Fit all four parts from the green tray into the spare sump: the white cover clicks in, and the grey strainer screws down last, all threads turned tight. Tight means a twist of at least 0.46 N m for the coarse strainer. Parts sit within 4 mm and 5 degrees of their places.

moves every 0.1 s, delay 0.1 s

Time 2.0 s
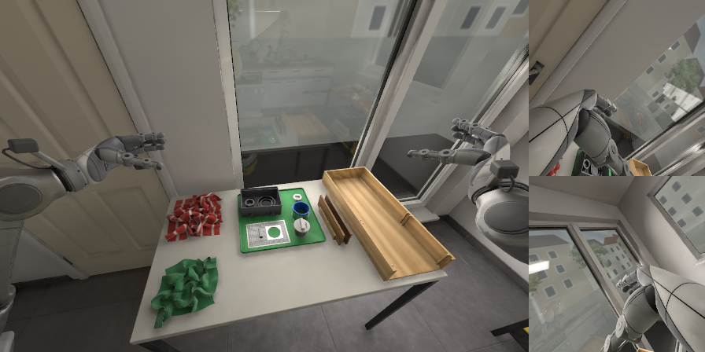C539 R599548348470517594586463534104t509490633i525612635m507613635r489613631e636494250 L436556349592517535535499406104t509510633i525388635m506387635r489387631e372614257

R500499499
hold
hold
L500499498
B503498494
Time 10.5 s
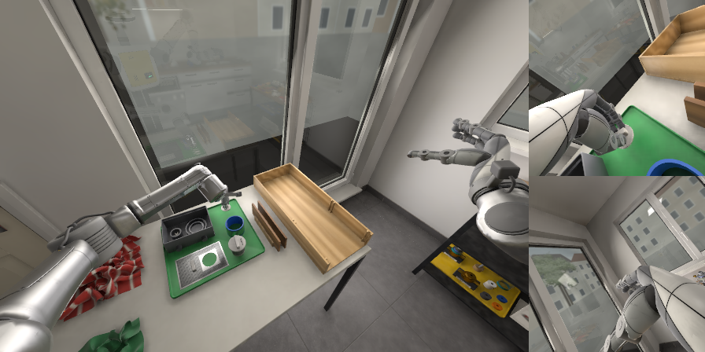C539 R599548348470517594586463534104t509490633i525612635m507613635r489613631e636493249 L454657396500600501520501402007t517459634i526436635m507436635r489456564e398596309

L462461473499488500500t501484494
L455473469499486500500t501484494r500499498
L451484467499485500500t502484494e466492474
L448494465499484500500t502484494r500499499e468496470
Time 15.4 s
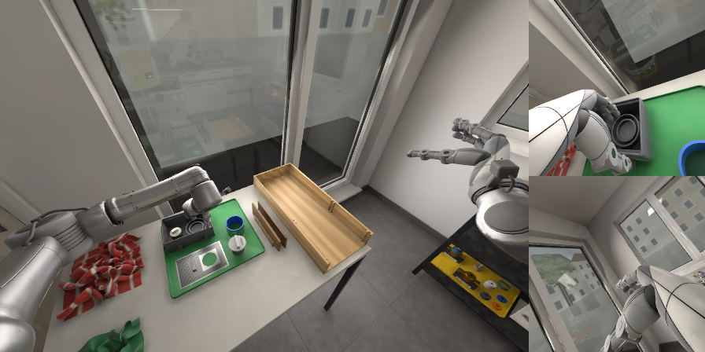C539 R599548348470517594586463534104t509490633i525612635m507613635r489613631e636493249 L441650370500600500584500445078t511496634i526401635m507401635r489456571e387588306

L563499509500484500500i500495500e570477545
L552499508500487500500e562478534
L539499505500491500500e548480523
L521498502500495500500e529488512
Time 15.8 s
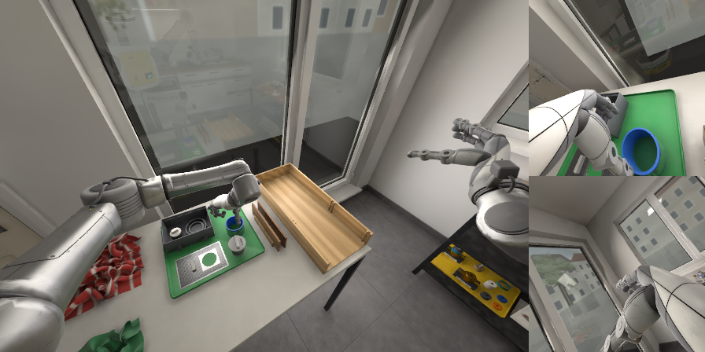C539 R599548348470517594587463534104t509490633i525612635m507613635r489613631e635493249 L466650374499600500594501465093t510503634i526394635m507394635r489456571e417577326

L507498500500498499500e513496505
hold
hold
L499509500t500501500i500501500m500501500e505501501
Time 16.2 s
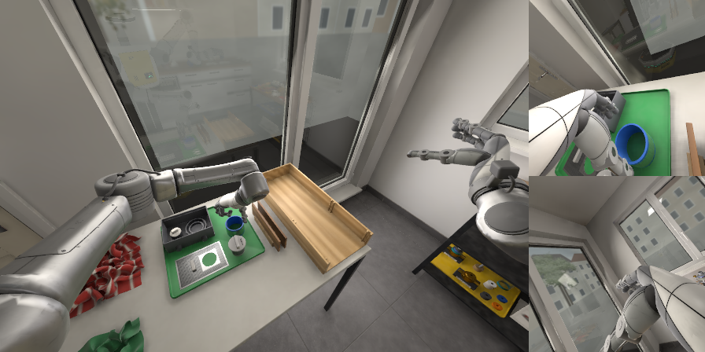C539 R599548348470517594586463534104t509490633i525612635m507613635r489613631e636493249 L469650374499600500594501467093t510503634i526394635m507394635r489456571e420575328

L500518500t500498500i500505500m500504500e507501501
L500520500t501497500i500505500m500505500e507504500
L499518500500500499500i500505500m500505500
L498517499t500497500i500505500m500505500
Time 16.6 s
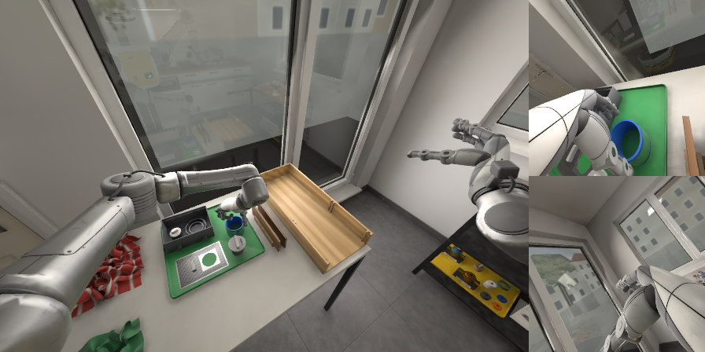C539 R599548348470517594586463534104t509490633i525612635m507613635r489613631e636493249 L469657375499600500594500467086t510501634i526399635m507398635r489456571e422576328

L498514498t501497500i500506500m500505500
L499508499i500505500m500505500
Lt500497500i500505500m500505500
Lt501497500i500506500m500505500
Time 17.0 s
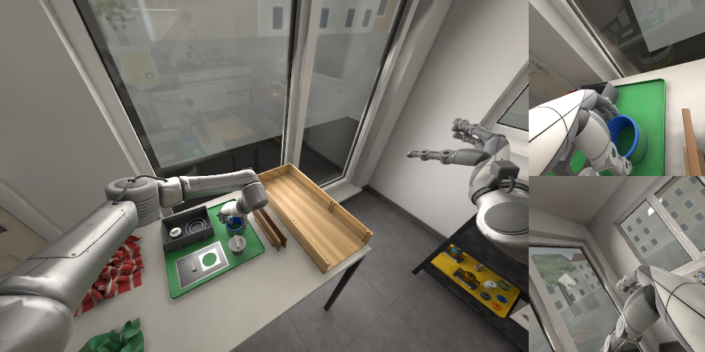C539 R599548348470517594586463534104t509490633i525612635m507613635r489613631e636493249 L469662375500600500594500467077t511498634i526405635m507404635r489456571e423579327

Lm500505500
Lt500501500i500501500m501500500
Lt500494500i499502500m500502499r500500499
L499497499t501486500i499505500m500505499r500500497
L499486499t501481500i499508500m500508499
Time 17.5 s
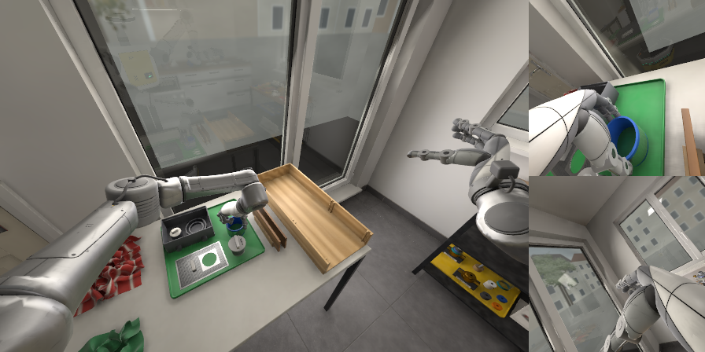C539 R599548348470517594586463534104t509490633i525612635m507613635r489613631e636493249 L469662375500600500594500467073t511497634i526408635m507407635r489456571e423579327

L500472499t500483500m500508499r500500497
L500458499t501482500i499511500m500510499r500500497e494472507
L498453499t500482500r500500497e494464508
L493461499t500482500r500500497e492470505
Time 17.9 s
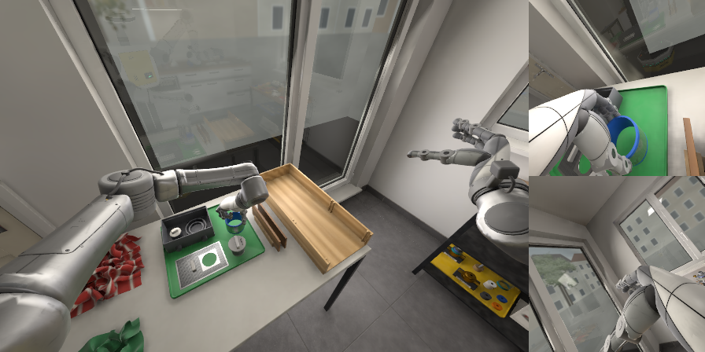C539 R599548348470517594586463534104t509490633i525612635m507613635r489613631e636493249 L469649375500600500594500467071t511496634i526409636m507408635r489456566e420568329

L486475499499499500500t500481499r500499497e489474502
L471488499499497500500t500481499i499509499r500499497e483480499
L457495500500495500500t500481499r500499497
L445499500500493500500t500481500
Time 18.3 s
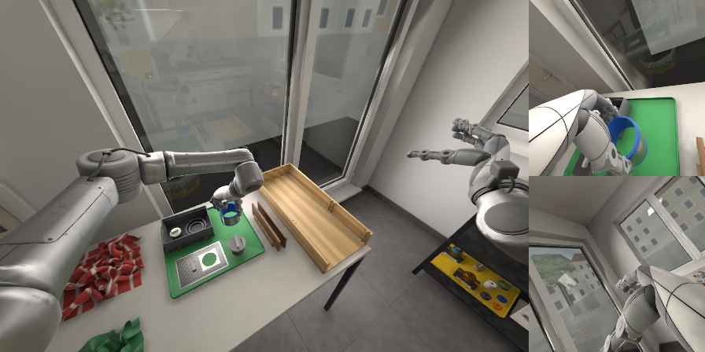C539 R599548348470517594586463534104t509490633i525612635m507613635r489613631e635493249 L463640375500600500595500468071t511496634i526409636m507409635r489455563e415561330

L440499499500493500500t500481500r500499498
L440499499499493500500t500481500
L445500499499494500500t500481500r499499499
L457503499500495500500t500481500
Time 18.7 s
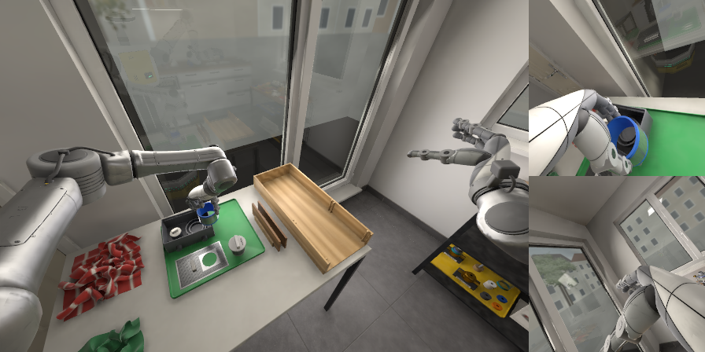C539 R599548348470517594586463534104t509490633i525612635m507613635r489613631e636493249 L437640375500600499598499479071t511496634i526409635m507409635r489454560e396557322

L471508499500496501500t500481500
L485515499t500481500
L494520499t500481500
L499515499501500500500t500481500
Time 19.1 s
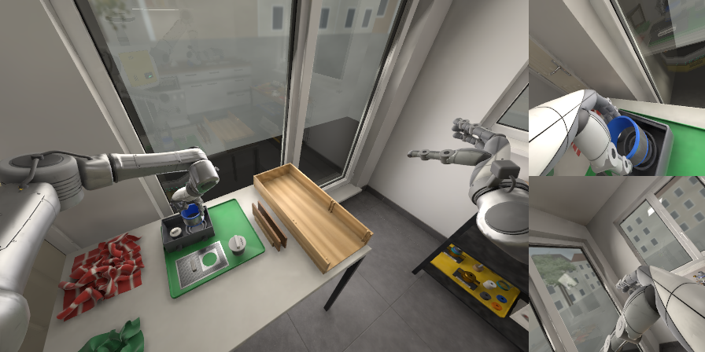C539 R599548348470517594586463534104t509490633i525612635m507613635r489613631e636493249 L427644375500600499599500483071t511496634i526409635m507409635r488454560e392558320

Lt500481500
L500499499t500481500
Lt500481500
L499500499500500499500t500481500
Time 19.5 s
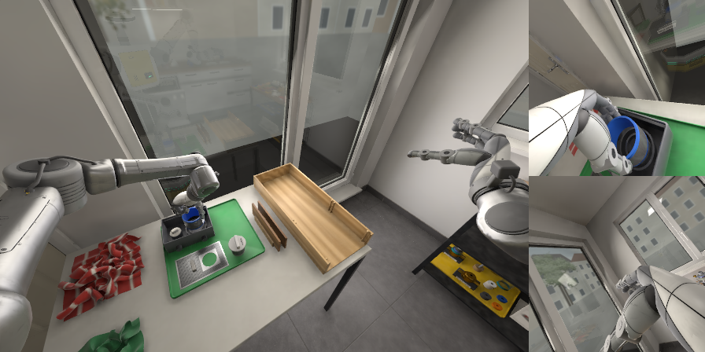C539 R599548348470517594586463534104t509490633i525612635m507613635r489613631e636493249 L426648375500600500599500483071t511496634i526409635m507409635r488454560e393560319

L497506499499500493500t500481500
L494512499498500488500t500481500
L493515499498500488500t500481499
L494514500499500490500t499481499
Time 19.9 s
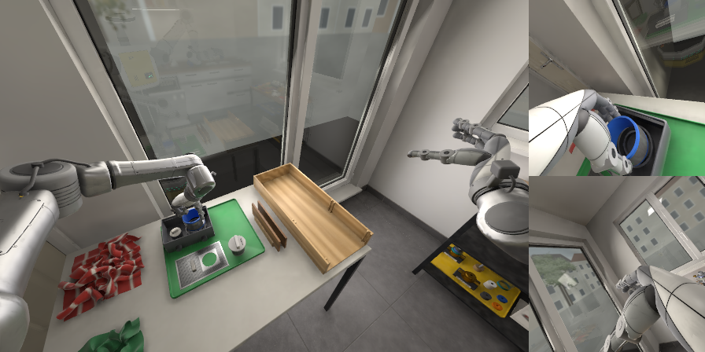C539 R599548348470517594586463534104t509490633i525612635m507613635r489613631e636493249 L426650375508600498598491483071t511496634i526409635m507409635r488454560e389562317

L493509500t499481499
L493503501t499481500
L496502500500500502500t499481500
L501503498501500505500t499481500i500509500
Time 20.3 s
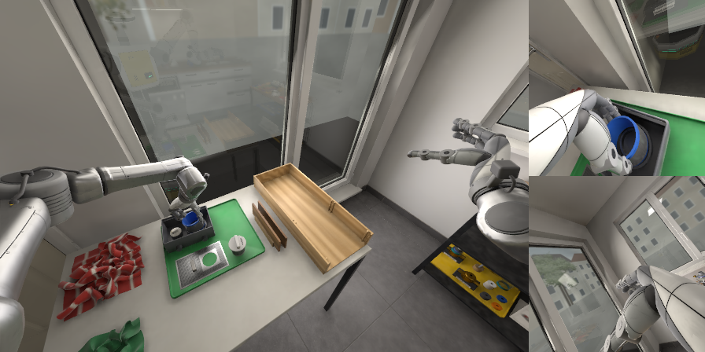C539 R599548348470517594586463534104t509490633i525612635m507613635r489613631e636493249 L424655375517598497597483483071t511496634i526409635m507409635r488454560e387564315

L507506497502500511500t499480500
L510508497503500514500t499480500m500508499
L508506498502500511500t499480499
Lt499481499
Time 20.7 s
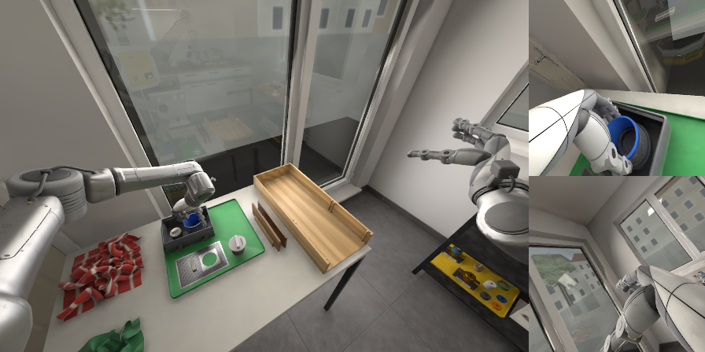C539 R599548348470517594586463534104t509490633i525612635m507613635r489613631e636493249 L425657375504600499598496483071t511496634i526409636m507409635r488454560e393566318

Lt499481499
Lt499481499
Lt499481500
Lt499481500
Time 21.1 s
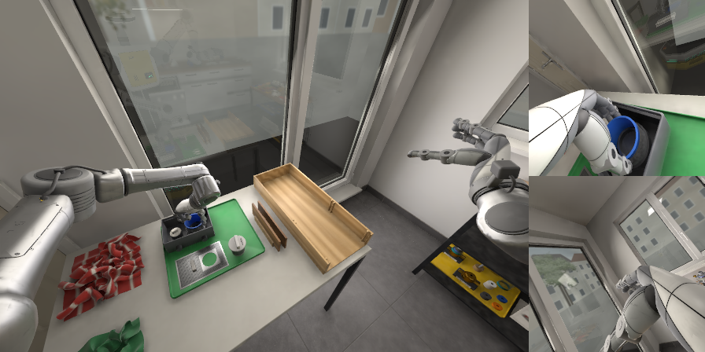C539 R599548348470517594586463534104t509490633i525612635m507613635r489613631e636493249 L426658375500600500599500483071t511496634i526409636m507409635r488454560e395566320

L500502499t499490501i499505500m500504500
L500505499t500500499i500499500m500500501
L500506499t500501500m500499500
Li500499500
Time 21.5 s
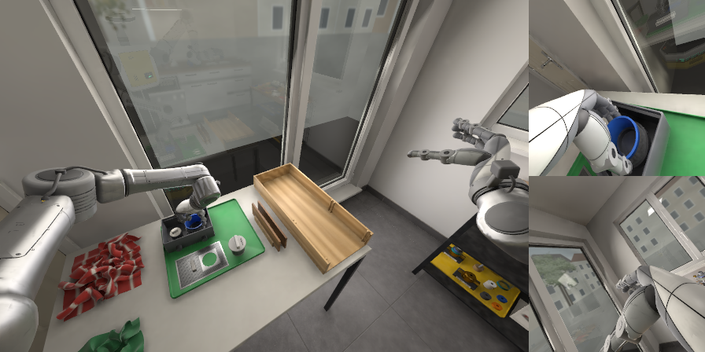C539 R599548348470517594586463534104t509490633i525612635m507613635r489613631e636493249 L426659374500600500599500483073t511497634i526408636m507407636r488454560e395567320

Lt500501500m500499499
L499499499i500499500
Lt499504500i500495500m500495500r500500501
Li500492500m500492500r500502505
Li499493500r501503507
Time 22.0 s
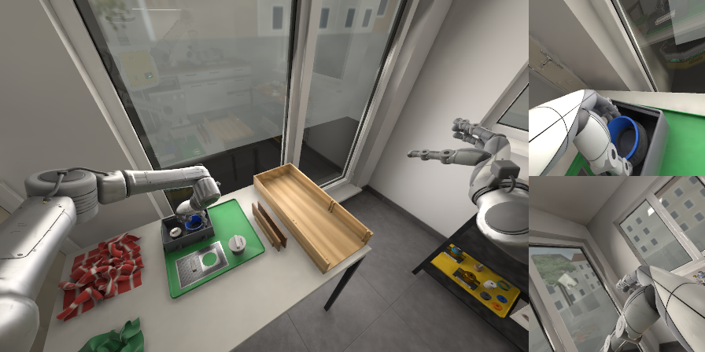C539 R599548348470517594586463534104t509490633i525612635m507613635r489613631e636493249 L426660375500600500599500483077t510499634i527406636m507405635r488454560e395568320

L500497498t500499500r501503507
L501487494500498500500r501501506
L502477488500495500500t500497500r500500504
L503476479500491500500
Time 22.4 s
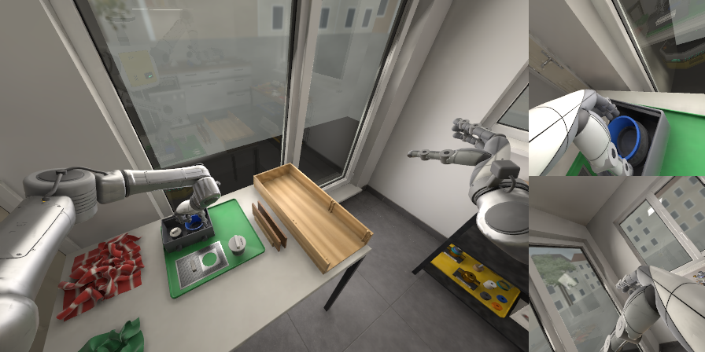C539 R599548348470517594586463534104t509490633i525612635m507613635r489613631e636493249 L426658374500600500599500484086t510501634i526399636m507399635r489457568e395566319

L505481471500487500500t500498500i500501500m500502500
L508489459500481500500t501496500i500504500m500506500r500500501
L510496449500476500500t501493500i500508500m500509500e497500498
L511500443499474500500t502490500i500510500m500511500e500495501
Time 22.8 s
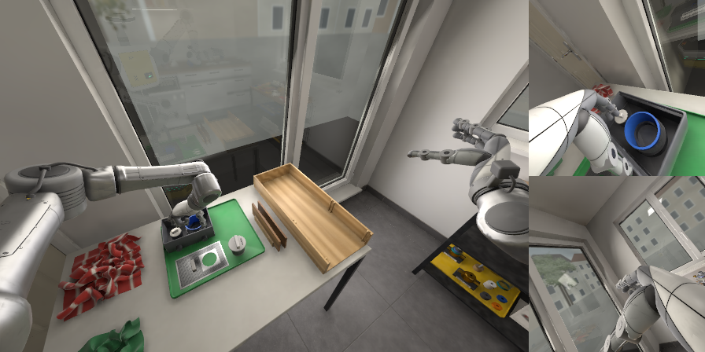C539 R599548348470517594586463534104t509490633i525612635m507613635r489613631e636493249 L429650360500600501600500507079t511497634i526402636m507402635r489457571e391564318

L511501443499474500500t502489500i500511500m500511500e502491503
L509506452499477500500t502489500i500511500m500511500e500501500
L506511463498482499500t502489500i500511500m500511500e500510498
L504517474498488499500t502490500i500507500m500505500e501517497
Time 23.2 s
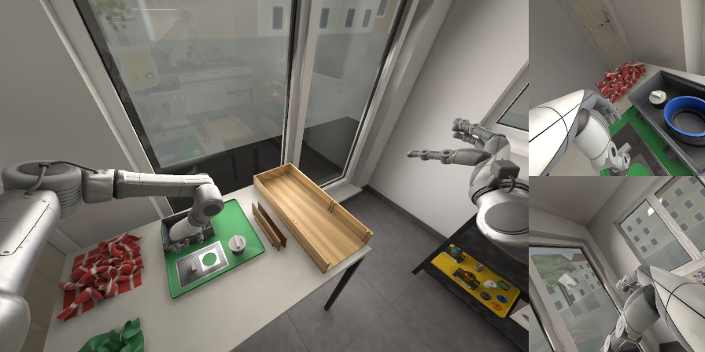C539 R599548348470517594586463534104t509490633i525612635m507613635r489613631e636494249 L433652339500600502592500540052t513484634i526416636m507416635r489457571e390563318

L502519483499492500500t501492500i500505500m500505500
L501513490t500498500i500504500m500504500
Lt500498500
Lt500498500i500503500
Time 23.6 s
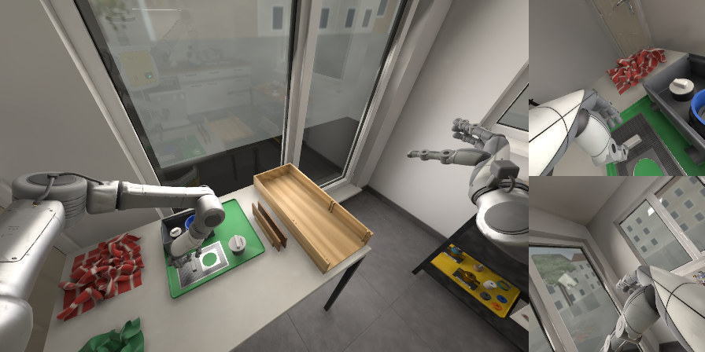C539 R599548348470517594586463534104t509490633i525612635m507613635r489613631e636493249 L435658333500600500587500549038t514476634i525422636m507422635r489457571e391568317

Lt500491499i500505499m500504499r500499497
L499502499t500499500i500502500m500502500r500499500
L499510500t500497500i500504500m500505500r500500501
L499518500t500498500i500504500
